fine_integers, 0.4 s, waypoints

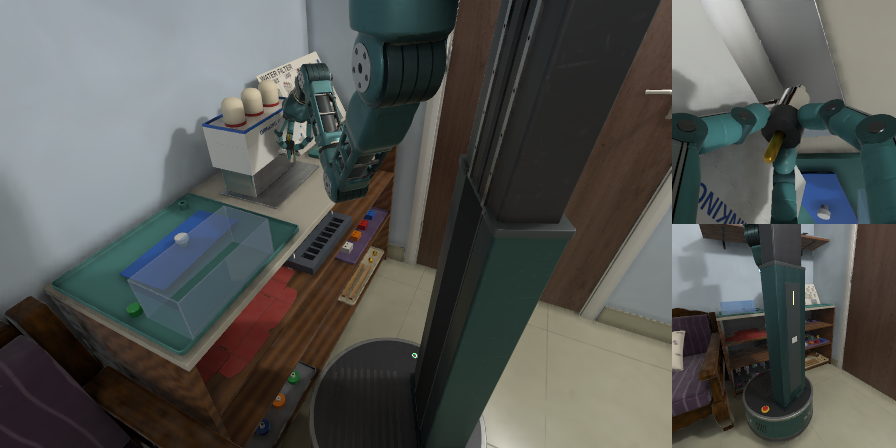R 334 -443 926, 33 -9 -94, -24 95 -17, 25, tips 0 -21 152, 18 10 151, -18 11 152. Base. Camera 127 516 1362, 6 -79 -61, -100 -6 -2
33424,-44280,92598,-3889,27831,-1893,2546,0,-2121,15174,1785,1030,15133,-1842,1064,15194,0,0,0

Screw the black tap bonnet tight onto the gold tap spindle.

33397,-44133,92685,2143,28294,-2854,1116,0,109,13987,-890,-497,13349,958,-537,13391,-15,0,-2
